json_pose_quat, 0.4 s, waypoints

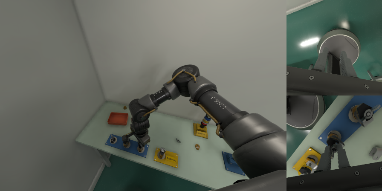R 418 -62 104, 0 0 -100, 89 46 0, 16. L 190 259 19, 0 0 -100, 50 -87 0, 30. Base. Camera 132 -18 748, 73 -15 -67, -21 -98 0
{"right": {"position": [0.418, -0.062, 0.104], "rotation": [0.001, -0.522, -0.853, -0.001], "gripper": 0.016}, "left": {"position": [0.190, 0.259, 0.019], "rotation": [0.001, -0.966, -0.259, 0.000], "gripper": 0.030}, "base": [0.000, 0.000, 0.000]}

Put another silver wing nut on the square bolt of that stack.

{"right": {"position": [0.418, -0.062, 0.101], "rotation": [0.001, -0.528, -0.849, 0.001], "gripper": 0.000}, "left": {"position": [0.190, 0.260, 0.019]}, "base": [0.000, 0.000, -0.001]}
